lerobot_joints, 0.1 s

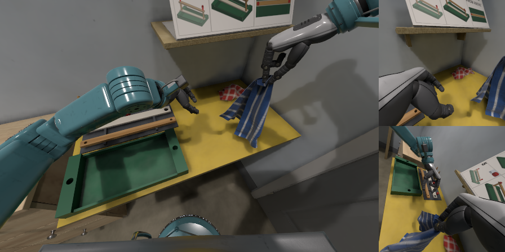R joints 84 49 -32 106 95 -99 -7, 487 -229 289, 0 0 -100, 50 87 0, 0, tips 14 40 125, 16 53 126, 6 45 63. L joints 74 26 -60 125 38 -81 99, 496 -31 193, 3 -64 -77, -100 -5 0, 23, tips 15 -20 124, 15 -74 126, 6 -44 74. Torso joints 213. Base. Head -2 52. Camera 184 -3 479, 62 -2 -79, -4 -100 0
{"right_j1.pos": 83.6, "right_j2.pos": 49.4, "right_j3.pos": -31.8, "right_j4.pos": 106.4, "right_j5.pos": 95.2, "right_j6.pos": -98.5, "right_j7.pos": -6.8, "right_grip.pos": 0, "right_thumb_x.pos": 14.1, "right_thumb_y.pos": 39.8, "right_thumb_z.pos": 124.8, "right_index_x.pos": 16.4, "right_index_y.pos": 52.7, "right_index_z.pos": 125.8, "right_middle_x.pos": 6.4, "right_middle_y.pos": 44.8, "right_middle_z.pos": 62.6, "left_j1.pos": 74.4, "left_j2.pos": 25.9, "left_j3.pos": -60.1, "left_j4.pos": 124.7, "left_j5.pos": 38.5, "left_j6.pos": -81.0, "left_j7.pos": 99.3, "left_grip.pos": 24, "left_thumb_x.pos": 15.3, "left_thumb_y.pos": -20.3, "left_thumb_z.pos": 124.1, "left_index_x.pos": 15.1, "left_index_y.pos": -73.6, "left_index_z.pos": 125.6, "left_middle_x.pos": 6.0, "left_middle_y.pos": -43.6, "left_middle_z.pos": 73.9, "t1.pos": 213.2, "forward.pos": 0.0, "left.pos": 0.0, "turn_left.pos": 0.0, "pan.pos": -2.0, "tilt.pos": 52.0}

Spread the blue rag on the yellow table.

{"right_j1.pos": 93.7, "right_j2.pos": 46.0, "right_j3.pos": -35.3, "right_j4.pos": 100.2, "right_j5.pos": 98.2, "right_j6.pos": -102.1, "right_j7.pos": -6.1, "right_grip.pos": 0, "right_thumb_x.pos": 15.9, "right_thumb_y.pos": 52.5, "right_thumb_z.pos": 121.0, "right_index_x.pos": 18.6, "right_index_y.pos": 39.2, "right_index_z.pos": 120.5, "right_middle_x.pos": 6.4, "right_middle_y.pos": 44.8, "right_middle_z.pos": 62.5, "left_j1.pos": 74.3, "left_j2.pos": 25.9, "left_j3.pos": -60.1, "left_j4.pos": 124.7, "left_j5.pos": 38.4, "left_j6.pos": -81.0, "left_j7.pos": 99.4, "left_grip.pos": 24, "left_thumb_x.pos": 14.8, "left_thumb_y.pos": -20.2, "left_thumb_z.pos": 124.9, "left_index_x.pos": 15.6, "left_index_y.pos": -72.9, "left_index_z.pos": 125.0, "left_middle_x.pos": 6.0, "left_middle_y.pos": -43.6, "left_middle_z.pos": 74.0, "t1.pos": 213.5, "forward.pos": -0.3, "left.pos": 0.2, "turn_left.pos": 0.0, "pan.pos": -2.0, "tilt.pos": 51.9}
